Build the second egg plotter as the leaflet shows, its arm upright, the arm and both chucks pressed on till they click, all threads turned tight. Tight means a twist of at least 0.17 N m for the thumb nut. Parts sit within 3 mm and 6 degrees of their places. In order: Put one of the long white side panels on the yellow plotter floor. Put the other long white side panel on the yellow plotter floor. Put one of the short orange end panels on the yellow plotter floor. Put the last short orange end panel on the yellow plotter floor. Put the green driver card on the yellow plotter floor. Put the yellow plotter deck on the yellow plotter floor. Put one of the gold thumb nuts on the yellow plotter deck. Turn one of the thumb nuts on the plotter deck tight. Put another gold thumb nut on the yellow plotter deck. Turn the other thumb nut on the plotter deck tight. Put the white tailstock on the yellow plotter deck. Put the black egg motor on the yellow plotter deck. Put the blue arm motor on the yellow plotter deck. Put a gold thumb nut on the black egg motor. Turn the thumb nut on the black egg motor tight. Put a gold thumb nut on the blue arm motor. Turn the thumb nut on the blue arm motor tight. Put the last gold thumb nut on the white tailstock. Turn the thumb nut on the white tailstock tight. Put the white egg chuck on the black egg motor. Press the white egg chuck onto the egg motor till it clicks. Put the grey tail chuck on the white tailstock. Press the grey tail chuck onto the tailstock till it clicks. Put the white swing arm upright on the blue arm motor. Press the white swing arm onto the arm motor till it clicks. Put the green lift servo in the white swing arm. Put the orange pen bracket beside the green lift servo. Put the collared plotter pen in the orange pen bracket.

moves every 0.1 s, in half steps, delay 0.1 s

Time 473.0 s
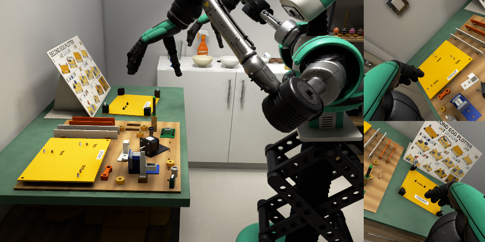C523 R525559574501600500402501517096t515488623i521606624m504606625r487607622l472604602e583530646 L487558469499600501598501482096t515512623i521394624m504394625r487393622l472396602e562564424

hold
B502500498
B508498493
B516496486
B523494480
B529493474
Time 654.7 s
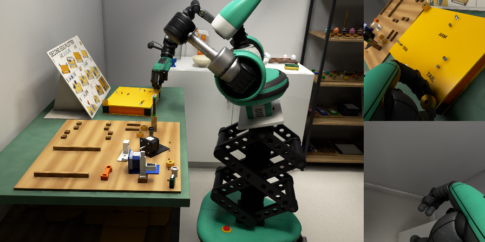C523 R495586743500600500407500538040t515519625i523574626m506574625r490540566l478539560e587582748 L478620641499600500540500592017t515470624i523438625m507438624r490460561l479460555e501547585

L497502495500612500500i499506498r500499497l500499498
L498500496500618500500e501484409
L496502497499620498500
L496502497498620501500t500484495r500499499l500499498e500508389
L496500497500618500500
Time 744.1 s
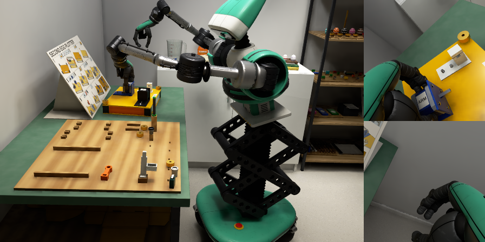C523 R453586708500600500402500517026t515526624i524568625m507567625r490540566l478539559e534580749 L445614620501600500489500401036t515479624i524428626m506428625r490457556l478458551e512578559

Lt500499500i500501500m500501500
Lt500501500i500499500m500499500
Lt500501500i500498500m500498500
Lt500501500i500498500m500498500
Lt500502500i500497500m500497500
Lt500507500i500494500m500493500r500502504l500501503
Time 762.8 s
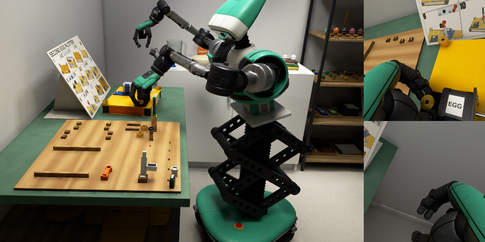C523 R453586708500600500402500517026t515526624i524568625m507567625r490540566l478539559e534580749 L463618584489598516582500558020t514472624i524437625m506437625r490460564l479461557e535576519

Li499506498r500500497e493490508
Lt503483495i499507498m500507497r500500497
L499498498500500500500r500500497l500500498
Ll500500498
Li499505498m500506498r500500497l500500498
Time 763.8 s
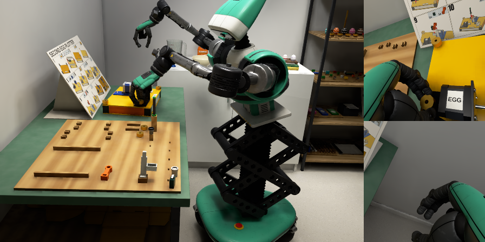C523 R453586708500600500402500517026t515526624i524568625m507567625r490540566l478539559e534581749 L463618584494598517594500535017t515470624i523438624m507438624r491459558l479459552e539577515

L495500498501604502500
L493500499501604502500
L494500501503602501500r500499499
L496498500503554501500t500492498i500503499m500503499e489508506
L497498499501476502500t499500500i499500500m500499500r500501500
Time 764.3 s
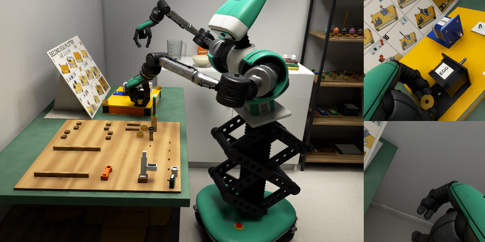C523 R453586708500600500402500517026t515526624i524568625m507567625r490540566l478539559e534581749 L463618584509599515587499450017t516470624i523438624m507438624r490458557l478458551e544584511

L501498497501418502500t499501500i500499500r500501501
L504498498501398502500t499501500i500498500m500498500
L504500500501394502500m500498500e483492511
L504500503500388500500
L502500504500382500500t500499500i500498501m500500501r500501507l501502507
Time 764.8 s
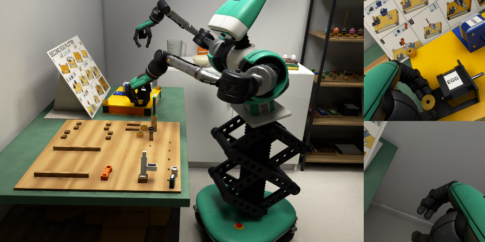C523 R453585708500600500402500517026t515526624i524568625m507567625r490540566l478539559e534581749 L463618584501598518600500493021t515473624i523436624m507437624r490459557l478458551e544580511

L502496504498404501500t501497500i500497501m500499501r500501509l501503508
L502498504498440501500t501492498i500499500m500501500r500501507e459484538
L502500499497474499500t502485496i500504499m499504498r500499500l500499500
L501500497499494498500t502481494i499507498m499507497r500500497l500500497
L499500498499508498500l501500497
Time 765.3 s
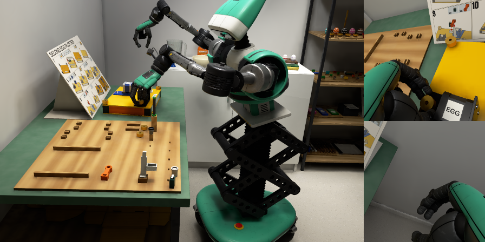C523 R453586708500600500402500517026t515526624i524568625m507567625r490540566l478539559e534581749 L463618584488598514577501564020t514471624i523435625m506437624r490460565l479461559e533577520

L496500497499520498500t502483495r500500497l501500498
L496500497499554498500r500500497l501499498
L494500497501594497500i500504499l500500498
L494500497502616499500r500500497l500500498e562522451
L495500498501616502500l500500498
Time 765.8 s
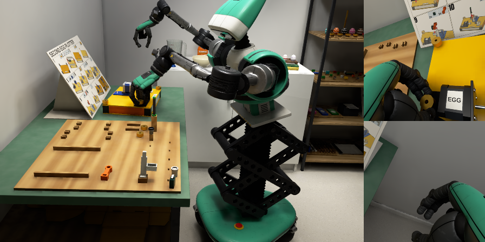C523 R453586708500600500402500517026t515526624i524568625m507567625r490540566l478539559e534581749 L463619584495599516594500534017t515470624i523437624m506439623r490460560l479460554e539580515

L493500499501612502500r500499498l500499498
L494500501503610501500t500484495i499505499r500499498
L494498501503590501500t500488497i499503499m500502499r500499499
L496498500504518503500t500497499i500501500m500501500r500501500
L499498498501446502500t500501500i500499500m500499500r500501501l500501501e514480493
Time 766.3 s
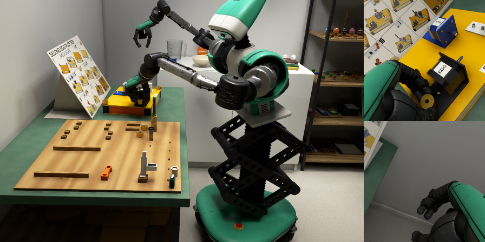C523 R453586708500600500402500517026t515526624i524568625m507567625r490540566l478539559e534581749 L463618584510599514584500446017t516470624i523437624m506439623r490459557l479460552e543585512

L502498499501404502500i500498500m500498500
L504498503501396502500e492488506
L504500503500390500500t501499500
L502500504500384500500
L502498504498390501500t500499500i501501501m501500502r500500508l500500507
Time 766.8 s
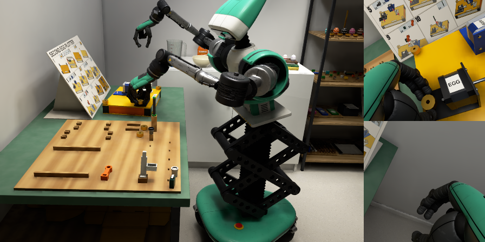C523 R453585708500600500402500517026t515526624i524568625m507567625r490540566l478539559e534580749 L463618584498598518599500512021t515472624i523435624m506437623r491460558l478460553e543582512

L502498504498422501500
L501498502498458501500i500502501
Lt501494499i500499500m500499500
L502500499499502498500t502488497i499501499m499502498r499500498l501500498
L499500498499514498500t502487497i499502499r500500497e511492490
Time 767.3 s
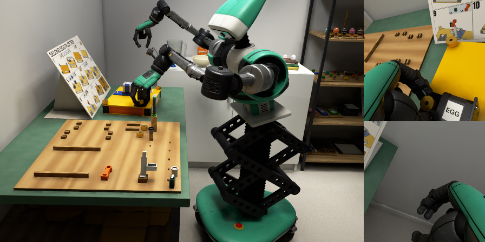C523 R453586708500600500402500517026t515526624i524568625m507567625r490540566l478539559e534580749 L463618584487598514576501565021t514473625i524436625m507437625r491460566l478461560e533580521

L499500498500536500500m500503499
L496500497500574500500t501487497i500503499m500504499r500500497l501500497
L495500496501606497500t500486496i500503499r500500497
L494500497502616499500t500485495i500504499m500505498
L494500497501614502500t499484495m500505498r500500497l500500498e538522473
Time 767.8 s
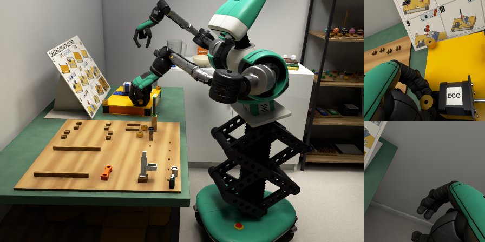C523 R453586708500600500402500517026t515526624i524568625m507567625r490540566l478539559e534581749 L463619584496599517597500524017t516470624i523438624m506438624r490460562l479461556e540582514

L493498499501610502500l500500498
L493498499503608501500
L493498499504558503500t499493498i500502499m500503499
L496498497504478503500t500500499i500499500m499500500r500500501l500500501
L501498497501418502500t500501500m500499500e516472492
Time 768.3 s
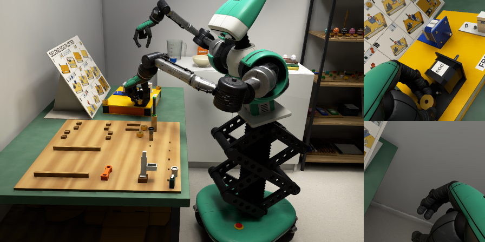C523 R453586708500600500402500517026t515526624i524568625m507567625r490540566l478539559e534581749 L463618584510598514583500444017t517470624i524438624m506438624r491460559l479460553e543587512

L504498498500396500500i500498500m500498500e502484499
L503498501500390500500r500500501
L504500503500382500500
L504498503499382503500t499499500i500499501m500500501r499500506l500501505
L504498503498408501500t500496499i500498501m500499501
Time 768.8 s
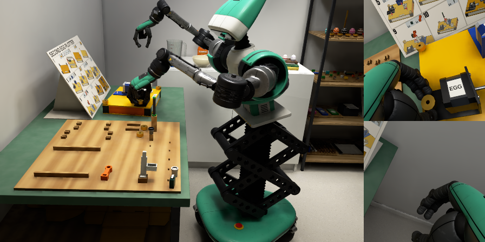C523 R453586708500600500402500517026t515526624i524568625m507567625r490540566l478539559e534581749 L463618584496598518597499524023t516474625i524436624m506436624r491460560l479460554e541584513

L501498502498444501500t500491498i499500500m500501500r499499503l500500503
L500500500497476499500t501485496i499504498m500504498r500499498l501499498
L500500500499492498500t502482495i499506498m500506497
Lm500505498r500500497
Lt503483495i500504499r500500497l501500498
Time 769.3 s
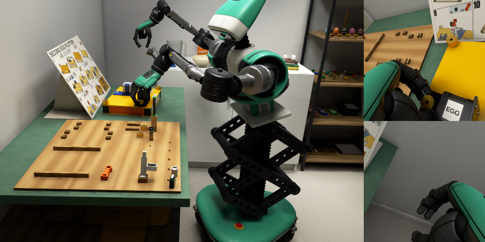C523 R453586708500600500402500517026t515526624i524568625m507567625r490540566l478539559e534581749 L463618584488598514576500565018t514470624i523437624m506438624r490460563l479460557e532582521

Ll500500498
L496500497500518500500r500500497l500500498
L496502497500556500500r500499497l500500498
L494502497500588500500l500499498e558512451
L494502497500602500500r500499498l500499498
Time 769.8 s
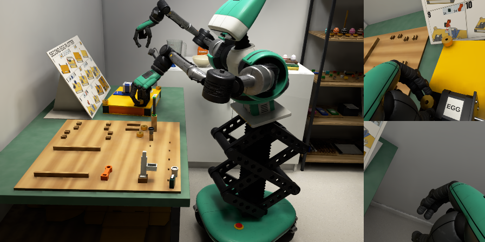C523 R453586708500600500402500517026t515526624i524568625m507567625r490540566l478539559e534581749 L463618584490598515585500553017t514470624i523438624m506439624r490460559l479460554e535583518

L494502497500602500500t501484495i499504499r500499498l500499498
L493502499500602500500
L493502499500604500500r500499499l500499499
L494500501503604501500r499499499
L494500501503568501500t500491498i500503500m500502500r500499500e487510509
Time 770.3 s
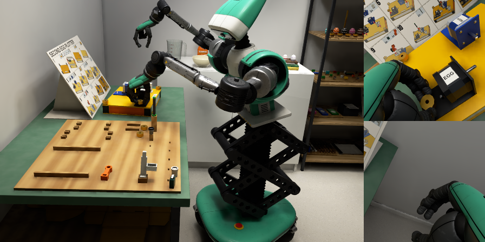C523 R453586708500600500402500517026t515526624i524568625m507567625r490540566l478539559e534581749 L463618584505599516595500469017t516470624i523437624m506439623r490458557l478459551e544587511

L497500499503490501500t500499500i500501500m500501500r500501500l500501500
L502500499500424500500t499501500i500499500m500499500
L504500500501396502500t499501500m500498500
L503500501501390502500e480496513
L504500503500384500500
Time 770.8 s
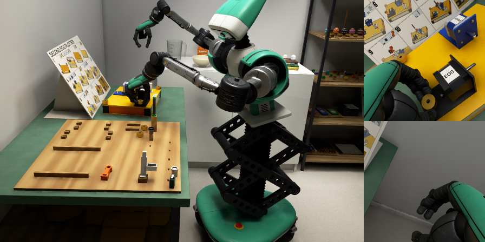C523 R453586708500600500402500517026t515526624i524568625m507567625r490540566l478539559e534580749 L462618584503598517599500483020t515472624i523436624m506438624r490459556l478459551e544586511

L503500505500380500500t500498500i500498501m500498502r500501507l501501506e432482552
L502498504498404501500i500501501m500499502r500501510l501502508
L501498502498440501500
Lt502491498i500501499m500501499r500499503
Lt503485497i500502499m500504498r500499498l500499499
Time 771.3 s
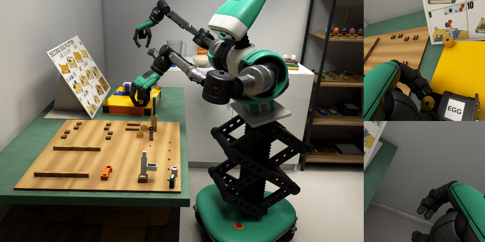C523 R453586708500600500402500517026t515526624i524568625m507567625r490540566l478539559e534581749 L462618584488598515579500562023t513474625i523436625m506437626r490460565l479461558e533583520

L502500499499508498500t503480494i499504498m500506497r500500497l501499497
L499500498499520498500r500500497e512498489
L496500497499554498500t502482495i499504499m500507498r500500497l501499498
L494500497500594500500i500504499r500500497l500500498e557510454
L494500497500616500500r500500497l500500498
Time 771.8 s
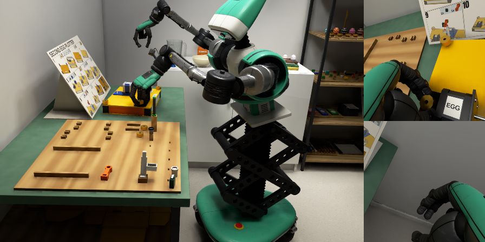C523 R453586708500600500402500517026t515526624i524568625m507567625r490540566l478539559e534581749 L463619584491598515586500551017t515471624i523438624m506438624r490460562l479460556e535584518

L494500497501616502500r500500497l500500498
L493500499503612501500t500483495m499505498l500499498
L494500501503612501500t499484495i500503499r500499497l500499498
L494500501503588501500t499490498i500502500m500503499r500500499l500500499
L497500499503512501500t500498500i500501500m501501500r500500501l500501501e502496499
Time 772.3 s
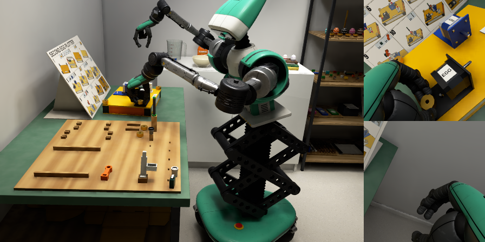C523 R453586708500600500402500517026t515526624i524568625m507567625r490540566l478539559e534581749 L463619584508599515591500458017t516471624i523438624m506439624r490459558l479459553e544588511

L499500498501436502500t500501500i500499500m501499500
L504498500501398502500t500501500m500498500
L505500502501390502500t500501500i500498500m500497500
L504500503500386500500
L504500503500380500500t500498500i500497501m500499501r500500502l500500502
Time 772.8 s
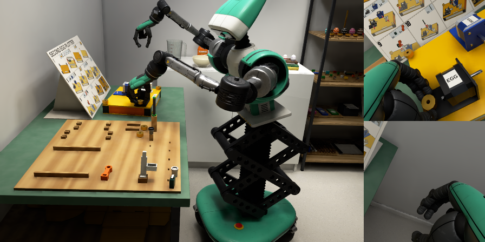C523 R453586708500600500402500517026t515526624i524568625m507567625r490540566l478539559e534580749 L463619584500598518600500498021t516473625i524436624m507438624r491459559l478460554e544586511

L504498503500398500500t500496499m499499501r499500507l500501506
L502498504498432501500t500490498i499500500m499502500r499500506l501500505
L501498502497468499500t501485496i499504499m499505498r500500501l501500501
Lt502480494i499507498m500507497r500500497l501499497
L499500498499506498500
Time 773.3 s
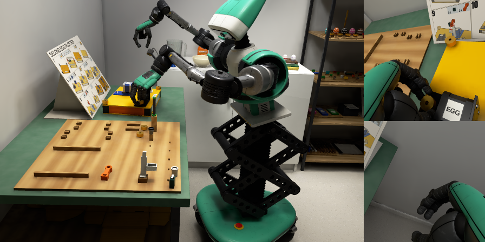C523 R453586708500600500402500517026t515526624i524568625m507567625r490540566l478539559e534580749 L463619584488598514577501564020t514471625i523435625m506437625r490460565l479461559e532583520

L496500497500516500500t503482495i500505499m500506498r500500497l500500498
L496500497501546497500r500500497l500500498
L494500497501588497500l500500498e556510452
L494500497500614500500i499503499r500499497l500499498
L495500498501618502500t501484495i499502499m500504498l500499498
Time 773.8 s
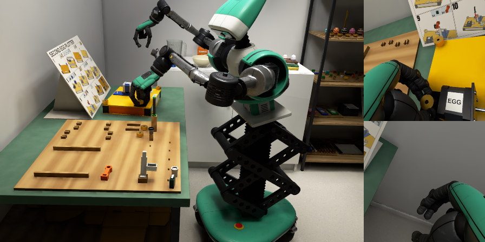C523 R453586708500600500402500517026t515526624i524568625m507567625r490540566l478539559e534580749 L463619584494598516592500538017t515470624i524438624m506439624r490460560l479460554e538585516

L493500499501614502500t499487496i499501499m500502499r500499498l500499498
L494500501502612499500t499489497i500501500r500499498l500499498
L494498501503598501500t499492498m500502500
L496498500503528501500t500497499i500501500m500501500r500500501l500500501e496500502
L499498498501448502500t500501500i499500500m500500499
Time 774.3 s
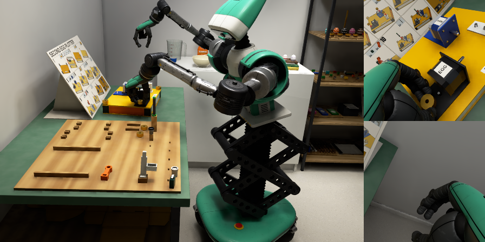C523 R453586708500600500402500517026t515526624i524568625m507567625r490540566l478539559e534581749 L463619584509599514585500447017t516470624i523436625m506438624r490458557l478459551e543590512

L502498499501402502500i500499500m500498500e513488491
L505498502501392502500t500501500i500498500m500497500
L505500504503386501500
L503500505500380500500i500500499
L502498504500392500500t500498500i500503501m500501501r500501508l501502507e435480553
